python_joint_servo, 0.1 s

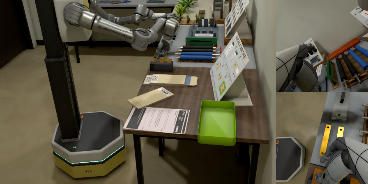R joints 63 20 -64 80 84 -93 14, 544 -4 62, -60 -42 -68, 26 70 -67, 18, tips 15 26 134, 16 74 136, 7 47 80, -11 44 71. L joints 19 43 -31 121 3 -58 49, 657 242 172, 47 -7 -88, -87 12 -47, 104, tips 6 39 115, 25 -142 112, 7 -143 112, -12 -143 109. Torso joints 711. Base. Camera 392 -2110 1000, 0 87 -49, 100 -5 -7
right.servo_j([1.094, 0.345, -1.120, 1.398, 1.459, -1.628, 0.243])
right.gripper.move(0.018)
right.move_thumb(0.015, 0.026, 0.134)
right.move_index(0.016, 0.074, 0.136)
right.move_middle(0.007, 0.047, 0.080)
right.move_ring(-0.011, 0.044, 0.071)
left.servo_j([0.325, 0.745, -0.541, 2.107, 0.050, -1.019, 0.856])
left.gripper.move(0.104)
left.move_thumb(0.006, 0.039, 0.115)
left.move_index(0.025, -0.142, 0.112)
left.move_middle(0.007, -0.143, 0.112)
left.move_ring(-0.012, -0.143, 0.109)
torso.move(0.711)
base.move(0.000, 0.000, 0.000)

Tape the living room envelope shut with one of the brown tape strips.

right.servo_j([1.072, 0.381, -1.119, 1.440, 1.457, -1.630, 0.244])
right.move_middle(0.006, 0.048, 0.080)
right.move_ring(-0.011, 0.043, 0.070)
left.move_thumb(0.006, 0.039, 0.116)
left.move_middle(0.007, -0.143, 0.113)
left.move_ring(-0.012, -0.143, 0.108)
